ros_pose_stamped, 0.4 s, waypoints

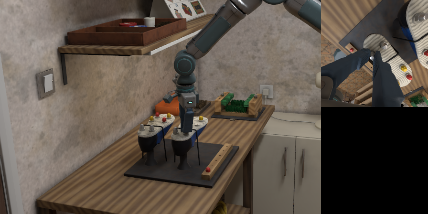R 656 -54 991, 4 -9 -99, 35 -93 10, 13. Camera 476 1542 1557, 16 -94 -29, -99 -15 -5
pose: {position: {x: 0.6562, y: -0.0536, z: 0.9908}, orientation: {x: 0.983, y: 0.178, z: 0.010, w: 0.050}}
gripper: {position: 0.0126}

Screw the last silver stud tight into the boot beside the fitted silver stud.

pose: {position: {x: 0.6567, y: -0.0539, z: 0.9886}, orientation: {x: 0.991, y: 0.124, z: 0.004, w: 0.051}}
gripper: {position: 0.0101}
